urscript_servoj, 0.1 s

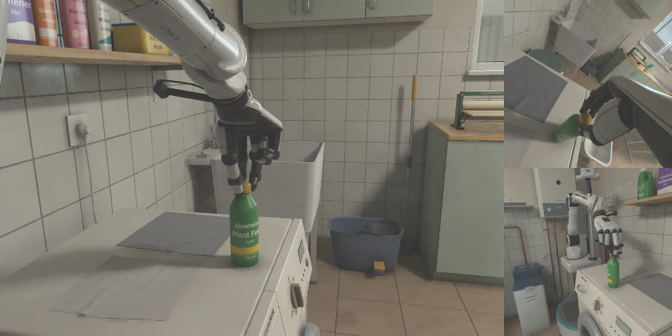R joints -87 12 96 -16 38 -1, 86 663 173, 1 5 -100, 13 99 6, 20, tips 21 44 176, 35 85 179, 8 86 177, -14 61 79, -31 59 72. Torso joints 433. Camera 300 -109 394, -24 94 -23, 97 24 -2
servoj([-1.5192, 0.2042, 1.6677, -0.2787, 0.6639, -0.0203])
rq_move(217)
set_thumb([0.021, 0.044, 0.176])
set_index([0.035, 0.085, 0.179])
set_middle([0.008, 0.086, 0.177])
set_ring([-0.014, 0.061, 0.079])
set_little([-0.031, 0.059, 0.072])
set_torso([0.433])

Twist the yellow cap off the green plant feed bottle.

servoj([-1.4650, 0.2246, 1.6671, 0.0132, 0.6589, -0.4432])
rq_move(244)
set_thumb([0.025, 0.079, 0.163])
set_index([0.031, 0.067, 0.172])
set_middle([0.008, 0.072, 0.171])
set_ring([-0.014, 0.061, 0.080])
